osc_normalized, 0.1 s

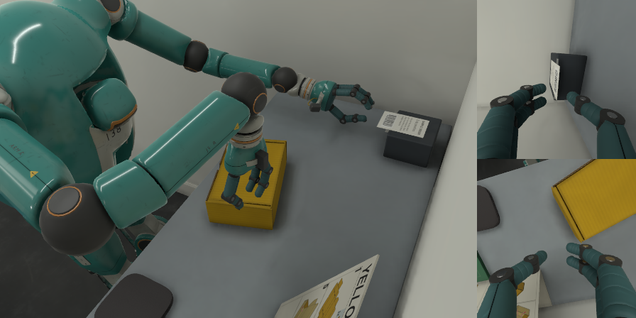R 475 -164 166, -5 1 -100, 48 88 -1, 29, tips 0 -23 145, 12 23 146, -12 23 146. L 712 249 87, 94 -28 -19, -19 4 -98, 31, tips 0 25 145, 12 -24 146, -12 -23 147. Base. Camera 618 -698 759, -20 72 -67, 98 20 -8

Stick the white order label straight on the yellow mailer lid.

[0.000, -0.001, -0.003, 0.000, 0.000, 0.000, 0.48, 0.000, 0.000, 0.000, 0.000, 0.000, 0.000, 0.000, 0.000, 0.000, 0.000, 0.000, 0.000, 0.000, 0.000, 0.000, 0.50, 0.000, 0.000, 0.000, 0.000, 0.000, 0.000, 0.000, 0.000, 0.000, 0.000, 0.000, 0.000]
